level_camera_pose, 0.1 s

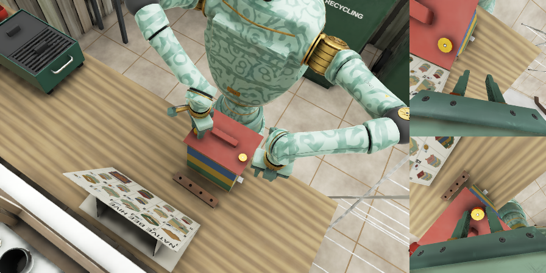R 36 916 506, 0 100 -1, -41 1 91, 37. L 247 899 342, 0 100 0, 96 0 -29, 37. Base. Camera 1175, 6 88 47, 100 -7 0
R509729377500600499459501591037 L562725336500600500596500471037 B500500500

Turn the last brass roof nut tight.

R509729377500600499422500563037
